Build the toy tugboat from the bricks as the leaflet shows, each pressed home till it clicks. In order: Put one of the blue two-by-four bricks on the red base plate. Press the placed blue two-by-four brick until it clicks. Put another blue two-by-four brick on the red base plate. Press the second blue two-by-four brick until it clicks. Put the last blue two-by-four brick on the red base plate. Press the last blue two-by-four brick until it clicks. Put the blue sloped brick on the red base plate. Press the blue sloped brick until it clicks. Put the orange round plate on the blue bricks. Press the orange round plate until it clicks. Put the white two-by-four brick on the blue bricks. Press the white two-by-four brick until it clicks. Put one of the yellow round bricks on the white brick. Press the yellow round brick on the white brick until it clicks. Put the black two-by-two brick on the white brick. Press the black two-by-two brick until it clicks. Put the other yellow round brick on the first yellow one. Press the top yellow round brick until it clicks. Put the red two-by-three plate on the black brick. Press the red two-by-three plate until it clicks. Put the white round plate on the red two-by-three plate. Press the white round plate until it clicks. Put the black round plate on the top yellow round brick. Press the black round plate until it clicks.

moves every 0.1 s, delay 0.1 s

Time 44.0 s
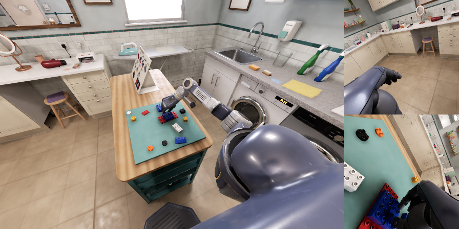C545 R491633390480593529412496452008t515530625i515563626m506544574r490540566l478539560e568593330 L391586220495592539592519466096t515512623i521394624m504394625r487393622l472396602e450603150 E467545

R500508499
R501510498
R502514498499500500500t502500500
R501518498
R501520499t504500500i500501500
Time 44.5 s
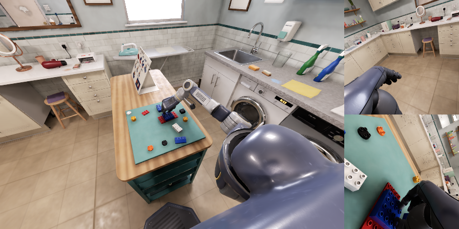C545 R491635390479593530412495452008t512531624i515563625m507544574r490540566l478539560e567595330 L391586220495592539592519466096t515512623i521394624m504394625r487393622l472396602e449603151 E467545

R501520499t505500501
Rt506500501
Rt507500501
Rt508500501
R501518500t509495501i500506501
R501507499499500499500t510485500i500517500
R500495499500501500500t511473500i500528499e505497500
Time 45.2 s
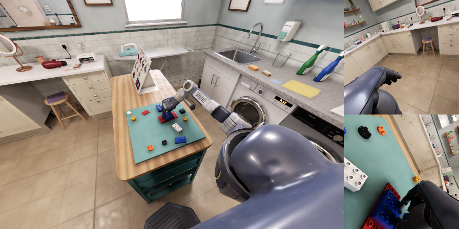C544 R491635391478593531412495452008t511530624i515563625m507544574r490540566l478539560e567596330 L391586220495592539592519466096t515512623i521394624m504394625r487393622l472396602e449604152 E467545

R498487501498503500500t511461498i500540497
R497484505497507499500t507464497i500523499
R493489507494514497500t497489499i500505500
R491495509491521496500t493505501i500494502
R490498510489524497500t493510502
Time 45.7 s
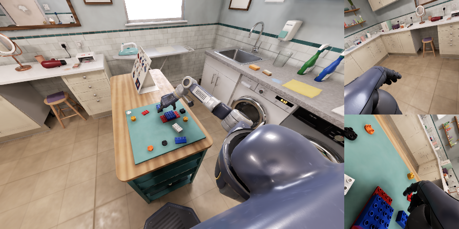C545 R490630392485595528407496464067t523490622i515599624m506544574r490540566l478539560e567592331 L391586220495592539592519465096t515512623i521394624m504394625r487393622l472396602e449603150 E467545

R492499511489524497500t496506501i500497501
R493498510489524498500e494490507
R493498509489525500500e495491506
R493498509489525501500e494493505
R494499510489525502500
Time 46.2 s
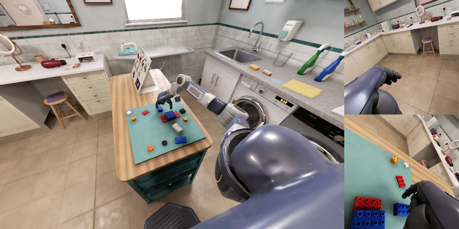C545 R486629397498599511401497511054t515500624i515593626m506544574r490540566l478539560e563587335 L391586220495592539592519465096t515512623i521394624m504394625r487393622l472396602e450603150 E467545

R494500510489525503500
R494500510489525504500
R494500510490525505500
R495500509490525506500
R496501508491525508500e501502499
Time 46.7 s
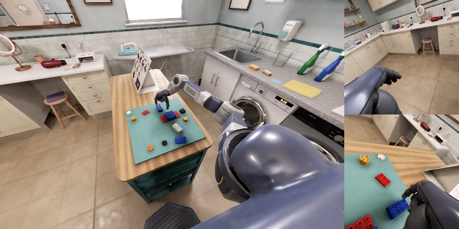C545 R482629402492599491417499556054t515500624i515593626m506544574r490540566l478539560e560586336 L391586220495592539592519466096t515512623i521394624m504394625r487393622l472396602e450603150 E467545

R495503508492525508500e501502499
R496504508493524508500e501505498
R496505507494522509500e501507497
R497508505495518507500
R498509503497513505500
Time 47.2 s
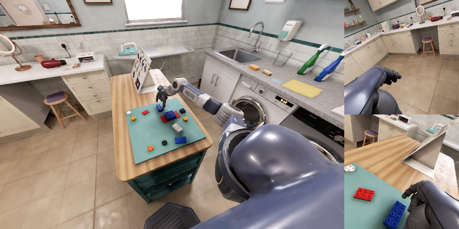C545 R478632407469594484454500589054t515500624i515593626m506544574r490540566l478539560e560589335 L391586220495592539592519465096t515512623i521394624m504394625r487393622l472396602e450603150 E467545

R499506501499507503500
hold
hold
hold
hold
R500505499t500505500i500496500
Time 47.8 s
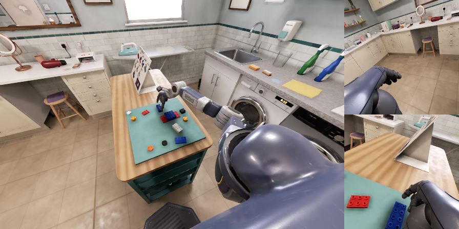C545 R477634408464592485462500593054t515500624i515593626m506544574r490540566l478539560e560591334 L391586220495592539592519466096t515512623i521394624m504394625r487393622l472396602e450603150 E467545

R499510498501499500500
R499511498t500505500i500496500
R500509499t500505500i500496500
R501505500t500505500i500496500
Rt500504500i500496500
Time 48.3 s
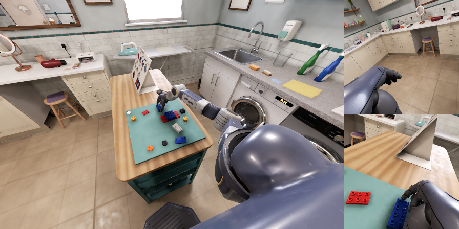C545 R477639408464592486462500592044t515507624i515587626m506544574r490540566l478539560e559593334 L391586220495592539592519465096t515512623i521394624m504394625r487393622l472396602e450603150 E467545

Rt500504500i500496500
Rt500504500i500496500
Rt500505500i500495500r500500499l500500499
R500497499t501515499i501485499m500500497r500500497l501500498
R500485499t502524497i502476497l501500497
R500475499t502526496i502475496m500500497r500500497
R501482499t502528495i503473495m500500497r500500497l501500497
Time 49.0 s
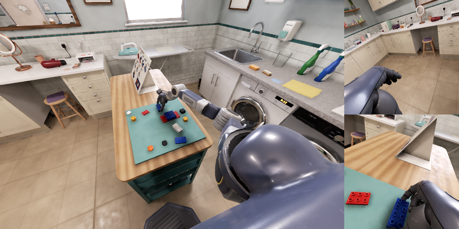C545 R477636408464592486462499592038t515510624i515584625m506544572r490540564l479539558e559592334 L391586219495592539592519465096t515512623i521394624m504394625r487393622l472396602e450603150 E467545

R501494499i502473495m500500497r500500497
R500499499m500500497r500500497l500500498
R500499499m500500497r500500497l500500498
R502498498
R510495495m500500497r500501497l500501498e510497498
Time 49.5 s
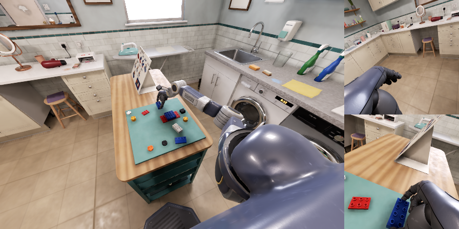C545 R477632408464592486462499592038t515511624i514583625m507544567r490540559l479539554e560591334 L391586220495592539592519466096t515512623i521394624m504394625r487393622l472396602e450603150 E467545

R520491490500499500500
R530487486m500500497
R537487483499498500500m500501498r499501499l500501499
R541489481499497500500
R541493480500497500500e531504477
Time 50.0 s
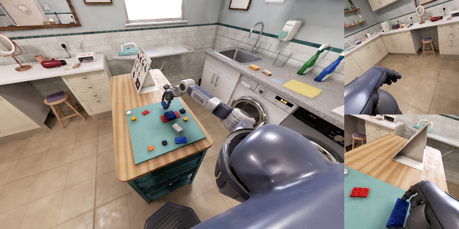C545 R489627402465592485460500592038t515511624i514583625m507544564r490541557l479540552e571591329 L391586219495592539592519465096t515512623i521394624m504394625r487393622l472396602e450603150 E467545

R538503481500498500500t500527496m500500499r500502499l500501499e527506476
R533513484499498500500
R521518490
R509519496500499500500
R503514498
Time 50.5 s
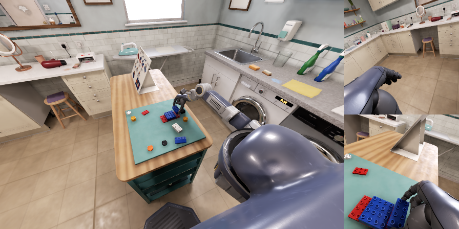C545 R508630394465592483457500590038t514511624i514583625m507545562r490543556l478542551e583596317 L391586220495592539592519466096t515512623i521394624m504394625r487393622l472396602e449603150 E467545

R501508499
R500503499
hold
R500499499
Rt503528495i503474496
hold
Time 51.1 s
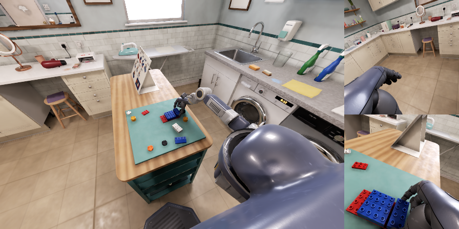C545 R509635394465592483456500590038t514510625i514583625m507545562r490543556l478542551e583598315 L391586220495592539592519465096t515512623i521394624m504394625r487393622l472396602e449603150 E467545

R498500499
R496501498500501500500
R496503498
R499504499
hold
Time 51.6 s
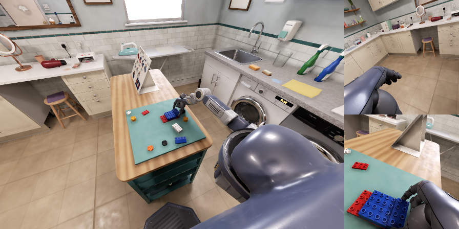C545 R507636393465592484457500590038t514511624i515583625m507545562r490543556l478542551e582599316 L391586220495592539592519466096t515512623i521394624m504394625r487393622l472396602e449603150 E467545

hold
hold
R500501498
R500501497
hold
hold
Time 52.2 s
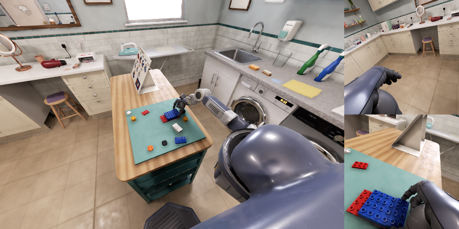C545 R507637393465592484457500590038t515511624i515584625m507545562r490543556l478542551e582599315 L391586220495592539592519466096t515512623i521394624m504394625r487393622l472396602e449603150 E467545

hold
Rt501514499i501486499
R500499499t500499500i500499500
R500498499t500498500i500501500
R500496500t500497500i500502500
R500488500t500497500i500503500e503492503
R500482499t500494500i500506500m500499503r500499502l500499501
R501487499t500495500i500504500m500499507r500497503l501497503
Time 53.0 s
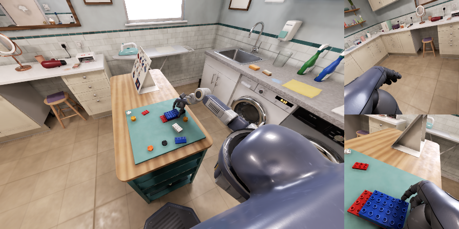C545 R507634393465592483457500590043t515508624i515587625m507545562r490543556l478542551e583598316 L391586220495592539592519465096t515512623i521394624m504394625r487393622l472396602e449603150 E467545

R500495499t500497500i500501500m500498507r500498506l500499504
Rm500500506r500499504l500499503
R500499499t500501500m500500505l500501504
Rt500504500i500496500m500501504r500500505l501499505
Rt500511500i500488500
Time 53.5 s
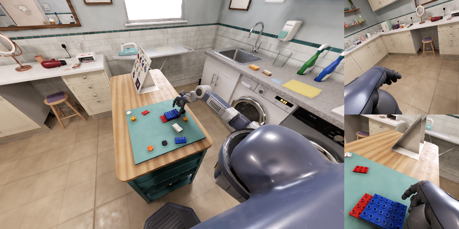C545 R507631393465592484457500590048t515503624i515590625m507543571r490541561l478540555e583596316 L391586220495592539592519465096t515512623i521394624m504394625r487393622l472396602e449603150 E467545

R501500499501500500500t500511500i500488500
Rt500511500i500488500r500500501
Rt500509500i500488500
R500500499501500500500t500509500i500488500
Rt500509500i500494500
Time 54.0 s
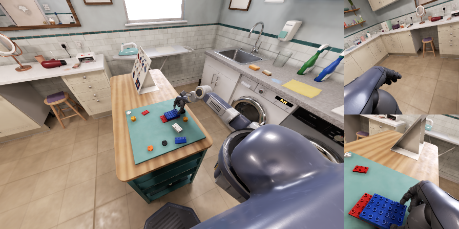C545 R507632393465592484457499590026t515517625i515573626m507544574r490540566l479539560e583597316 L391586220495592539592519465096t515512623i521394624m504394625r487393622l472396602e449603150 E467545

Rt500510500i500494500
R500500499501500501500t501506499i501491498r500500499l500500499
Rt500502500i500497500r500500501l501500500
Rt501505499i501495499r499500500l501500500
R501500499t501515496i502487496m500500498r500500498l500501498
